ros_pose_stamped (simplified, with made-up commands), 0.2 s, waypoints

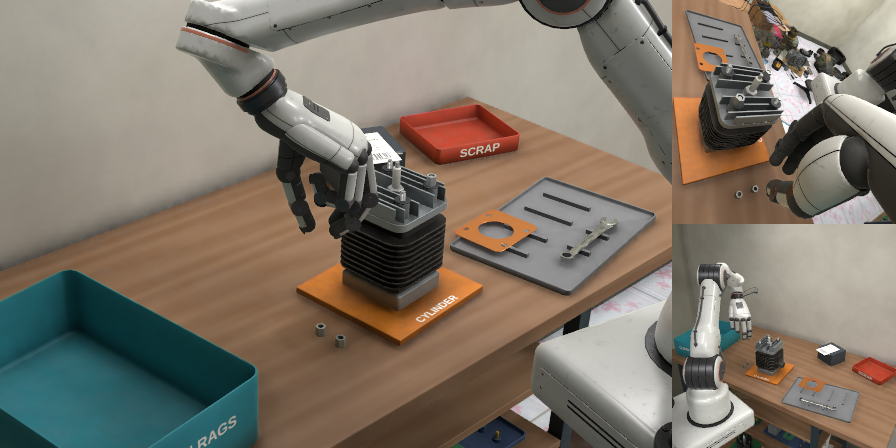R 461 326 185, 0 2 -100, -45 -89 -1, 17, tips 21 47 177, 34 85 178, 9 85 178, -14 57 94, -31 55 85. Base. Camera -661 964 904, 75 -44 -49, -49 -87 2
pose: {position: {x: 0.4611, y: 0.3262, z: 0.1850}, orientation: {x: -0.973, y: 0.231, z: 0.002, w: 0.008}}
gripper: {position: 0.0169}
thumb: {thumb_x: 0.0211, thumb_y: 0.0471, thumb_z: 0.1769}
index: {index_x: 0.0336, index_y: 0.0853, index_z: 0.1783}
middle: {middle_x: 0.0088, middle_y: 0.0853, middle_z: 0.1784}
ring: {ring_x: -0.0140, ring_y: 0.0571, ring_z: 0.0936}
little: {little_x: -0.0305, little_y: 0.0554, little_z: 0.0846}
base: {forward: 0.0000, left: 0.0000, turn_left: 0.000}

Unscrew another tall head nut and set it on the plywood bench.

pose: {position: {x: 0.4619, y: 0.3216, z: 0.2180}, orientation: {x: -0.950, y: 0.311, z: 0.002, w: 0.005}}
thumb: {thumb_x: 0.0212, thumb_y: 0.0472, thumb_z: 0.1769}
index: {index_x: 0.0336, index_y: 0.0845, index_z: 0.1783}
middle: {middle_x: 0.0087, middle_y: 0.0856, middle_z: 0.1785}
ring: {ring_x: -0.0141, ring_y: 0.0573, ring_z: 0.0934}
little: {little_x: -0.0297, little_y: 0.0554, little_z: 0.0839}
base: {forward: -0.0001, left: 0.0000, turn_left: 0.000}
